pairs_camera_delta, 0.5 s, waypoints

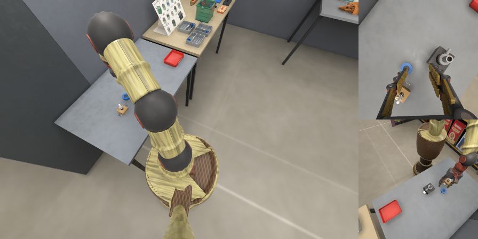R -366 -260 1008, -2 23 97, 98 -19 6, 62. Camera 936, 0 -46 -89

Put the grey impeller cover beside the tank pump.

position x=+88 y=-24 z=+8 rotation rx=+31.3 ry=+4.7 rz=+16.1
